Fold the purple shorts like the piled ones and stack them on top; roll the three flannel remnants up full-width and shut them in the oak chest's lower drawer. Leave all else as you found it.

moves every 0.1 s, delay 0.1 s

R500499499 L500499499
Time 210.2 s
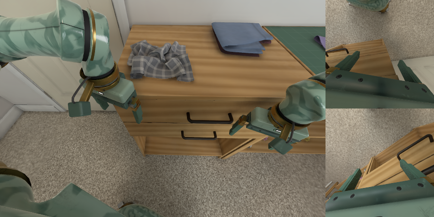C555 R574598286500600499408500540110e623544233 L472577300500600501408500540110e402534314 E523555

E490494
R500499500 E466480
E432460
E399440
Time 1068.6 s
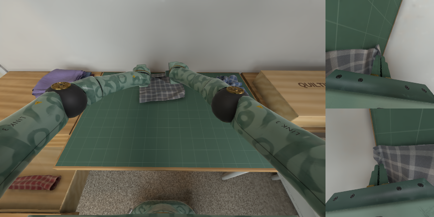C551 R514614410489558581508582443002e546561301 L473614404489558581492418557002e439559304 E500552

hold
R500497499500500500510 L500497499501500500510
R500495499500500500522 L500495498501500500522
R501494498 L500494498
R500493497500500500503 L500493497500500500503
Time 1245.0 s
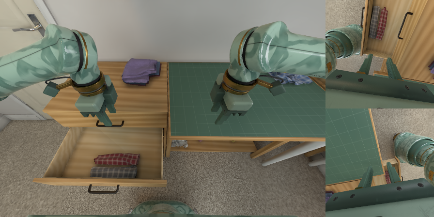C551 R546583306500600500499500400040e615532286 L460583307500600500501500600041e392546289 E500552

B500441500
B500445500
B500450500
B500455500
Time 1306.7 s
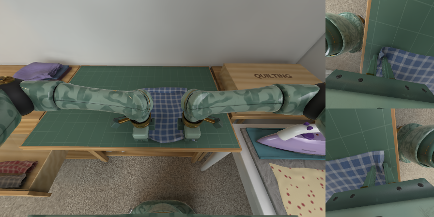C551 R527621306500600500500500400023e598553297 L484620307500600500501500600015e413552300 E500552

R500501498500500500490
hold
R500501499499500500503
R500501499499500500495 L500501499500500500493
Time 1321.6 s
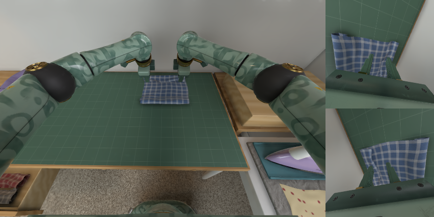C551 R525602381500594534500534406037e571547305 L482601381500594534501466594036e436547306 E500552

R500510466487501500500 L500511467487499500500
R501510465487501500500 L500511465487499501500
R501510466487500500500 L500510465487500501500e493500499
R501510466488500500500 L500510466488500500500
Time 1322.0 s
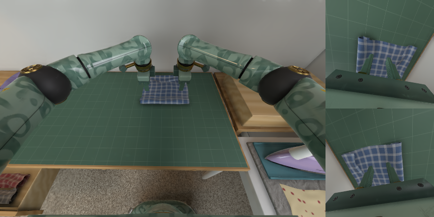C551 R525605367500599516499516401037e575549305 L483605367500599516501484599036e432548306 E500552

R500510466488500500500e508500499 L500509467488500500500
R500507476491500500500 L499506477491500500500
L500503490
R500501497 L500501497
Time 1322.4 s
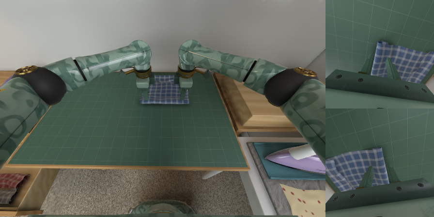C551 R525609355500600501500501400037e578549304 L483608355500600501501499600036e429548306 E500552

hold
L500500499
R500503499 L500503500
R500507499 L500507500500500500504
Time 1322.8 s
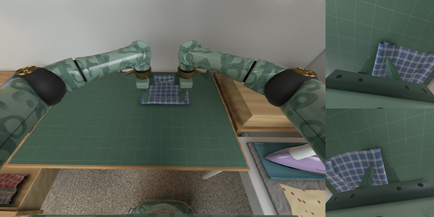C551 R525609354500600500500500400037e578549304 L483609355500600500501500600036e429549305 E500552

R500510499 L500510499
R500510499 L500511499
R500512499 L500512499
R500515499 L500515500
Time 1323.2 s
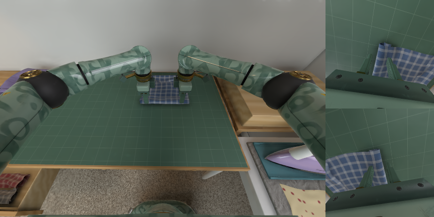C551 R525614354500600500500500400037e578551304 L483613355500600500501500600040e430551305 E500552

R500518499 L500517500
R500517500 L500517500
R500511500 L500511499
R500504500
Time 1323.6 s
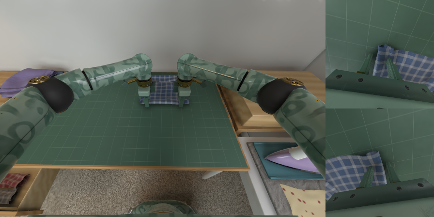C551 R525621353500600500500500400037e577555303 L483620355500600500501500600040e431555304 E500552

hold
hold
R500501499500501500495 L500502499500500500493
hold
hold
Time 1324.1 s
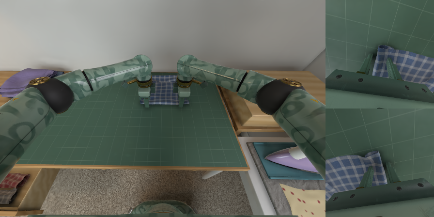C551 R525621354500600500499500400032e576556303 L483620355500600501501499600038e431555305 E500552

hold
R500501499499499500493 L500502499499500500492
hold
hold
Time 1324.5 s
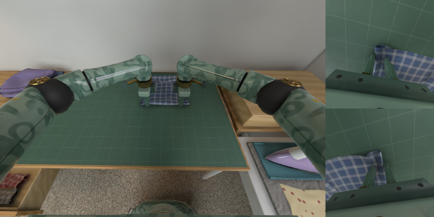C551 R525621354500600501499501400025e576556303 L483620355500600501501499600026e431555305 E500552

R500501499500500500494 L500502498499500500493
hold
R501501500500501500497 L499502499
hold
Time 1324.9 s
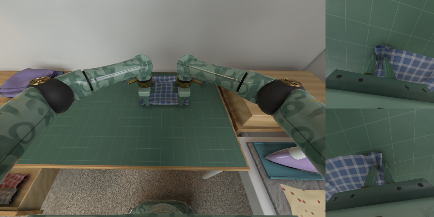C551 R525621354500600501500501400019e576556303 L483620355500600501501499600020e431555305 E500552

R501501499499500500500
R501501499499500500494 L499502499499500500490
L499502499499500500490
hold
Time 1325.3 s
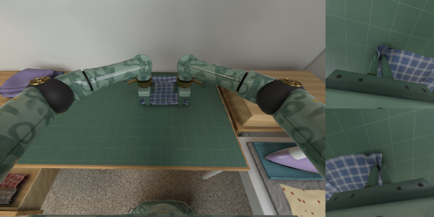C551 R525621354500600500499500400011e576556303 L483620355500600500501500600011e431555305 E500552

R500501500500500500489 L499502499500500501490
hold
R501501500
L499506498
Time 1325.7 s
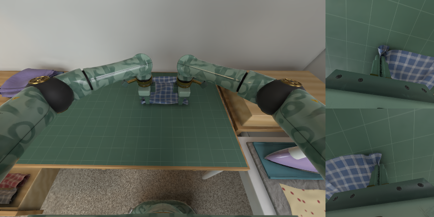C551 R525621354500600500499500400002e576556303 L483619355500600501501499600003e431555305 E500552

hold
hold
R501495498 L499500496
R501490496 L499495494
R500486495 L499490493
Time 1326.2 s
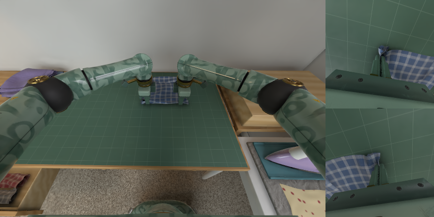C551 R525620353500600500499500400002e577556303 L483619354500600501501499600003e431555304 E500552

R500484494 L499486494
R500484494 L499485494
R500487495 L499486495
R500492497 L500491497
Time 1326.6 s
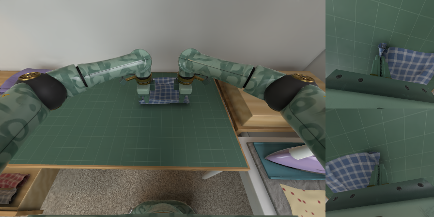C551 R525614351500600500499500400002e580552303 L483613352500600500501500600003e428552305 E500552

hold
hold
hold
R500499499
R500500499 L499501499
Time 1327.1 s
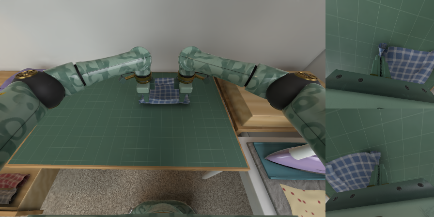C551 R525613351500600500499500400002e580551303 L483612352500600500501500600003e428551305 E500552

R500504498 L500505499
R500507498 L500508500
R501508497 L500509500
R501508497 L500509500
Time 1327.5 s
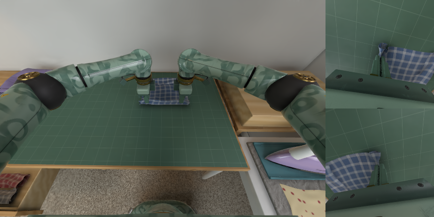C551 R525614350500600500499500400002e580552303 L483614352500600500501500600003e428552305 E500552

R500508497 L500509500
R500506498 L500508500
R500504498
hold
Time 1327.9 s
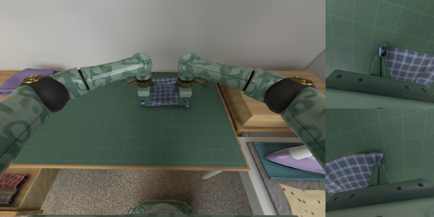C551 R525617349500600500499500400002e581554303 L483617352500600500501500600003e429554304 E500552

hold
hold
R501499499500500499510
R501499498500500499516
R500498498
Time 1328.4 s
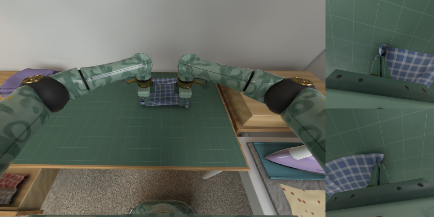C551 R525618349500600500499500400012e581554303 L483617352500600501501499600003e429554304 E500552

R499498498500500500506
R500494499 L500502499
R500491500500500500506
R500488502
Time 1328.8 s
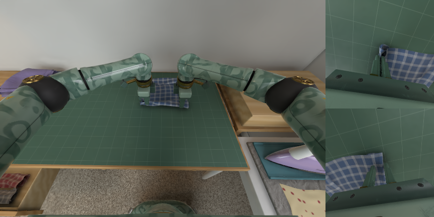C551 R525617348501600500499500400024e581554303 L483617352499600500501500600003e429554304 E500552

R500489503500500500514
R500490508
R500492512
R500495510
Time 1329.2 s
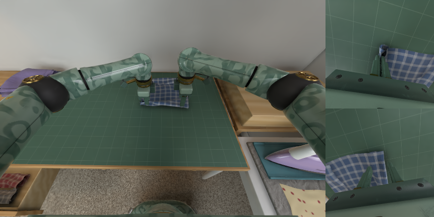C551 R525612350500600500499500400044e580551303 L482618352499600500501500600003e429554304 E500552

hold
R500499500
hold
R500500499500500500506
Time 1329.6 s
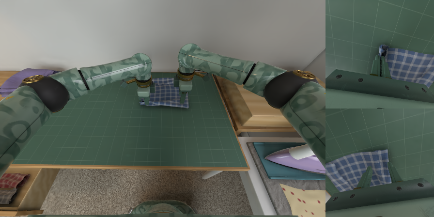C551 R525611353500600500499500400044e579551304 L482618352499600500501500600003e429554304 E500552

R500504498
R499509496500500500506
R499511495
R499511495
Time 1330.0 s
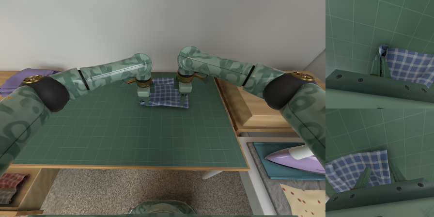C551 R525613352500600500499500400055e579552304 L482618352499600500501500600003e429554304 E500552

R499511497
R500513499
R500514500
R500513499
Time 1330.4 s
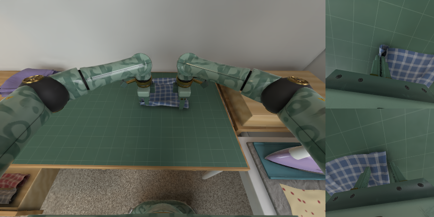C551 R525619351501600500499500400055e579554303 L482618352499600500501500600003e429554304 E500552

R500507499
hold
hold
R500500500500500500490
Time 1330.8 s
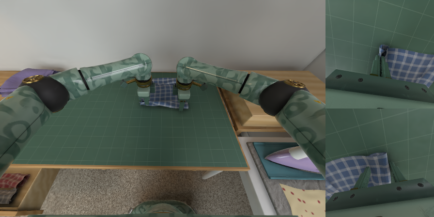C551 R524621350500600500499500400055e578556303 L482618352499600500501500600003e429554304 E500552

R500500500500500500490
R500500500500500500503
hold
R500500500500500500490
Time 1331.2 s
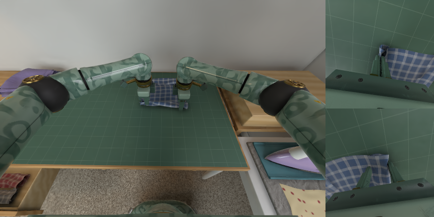C551 R525621351501600500499500400048e578556303 L482618352499600500501500600003e429554304 E500552

R500500501500500501490
R500500501499500501503
hold
hold
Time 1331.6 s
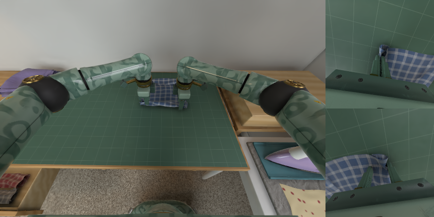C551 R524621351500600500499500400041e578556303 L482618352499600500501500600003e429554305 E500552

R500500500500500500490
R500501500500500500490
R500501500500500500503
hold
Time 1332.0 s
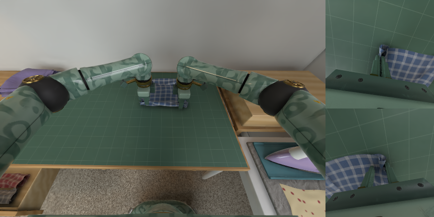C551 R524621351500600500499500400031e578556303 L482618352499600500501500600003e429554304 E500552

R500501500500500500492
R500500500500500500490
R500501500
hold
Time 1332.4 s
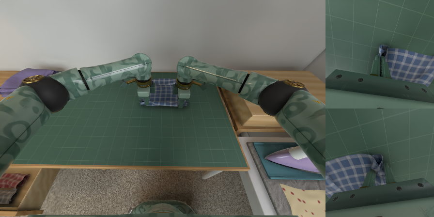C551 R525621351500600500499500400024e578556303 L482618352499600500501500600003e429554305 E500552

hold
R500501500500500500493
hold
R500501500500500500493
hold
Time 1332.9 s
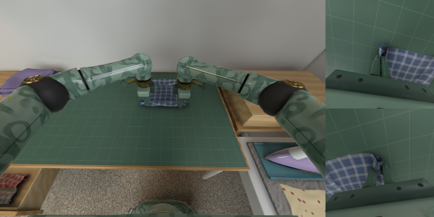C551 R525621351500600500499500400011e578556303 L482618352499600500501500600003e429554305 E500552

R500501500500500500495
R500501500500500500495
hold
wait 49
R500495498 L501497496
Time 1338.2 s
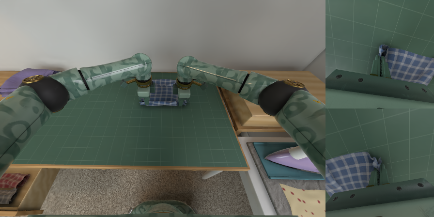C551 R525621351500600500499500400004e578556303 L482618352499600501501500600003e429554305 E500552

R500488495 L501493494
R500483494 L500489493
R500483494 L500487493
R500483494 L500487493
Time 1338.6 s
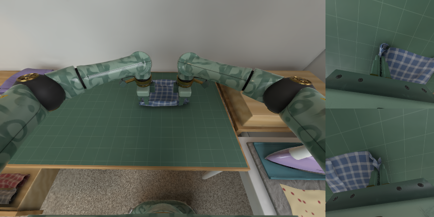C551 R524616349500600500499500400003e580554303 L483614350500600500501500600003e427553304 E500552

R500484494 L500489493
R500489496 L500493496
L500497498
hold
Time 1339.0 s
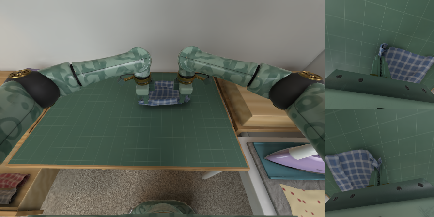C551 R524611348500600500499500400003e582551303 L483611348500600500501500600003e425550304 E500552

hold
hold
R500491492 L500490492
R499482485 L499482485
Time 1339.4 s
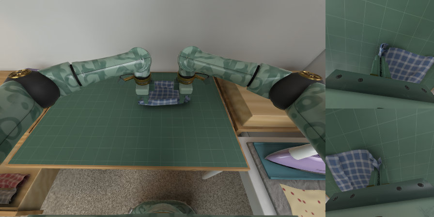C551 R524611348500600500499500400003e582551303 L483611348500600500501500600003e425550304 E500552

R499477481 L499477481
R499478480 L498478481499500500500
R499478481 L499478482
R499478482 L499478482
